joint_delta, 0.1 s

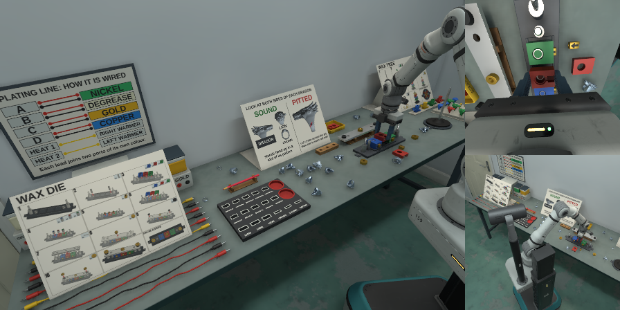R joints 93 35 105 0 39 61, 31 -527 60, 0 -1 -100, -44 90 -1, 48. Torso joints 466. Base. Camera 722 513 670, 1 -85 -53, -100 4 -9

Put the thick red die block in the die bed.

R500506501500493500494 B500500500
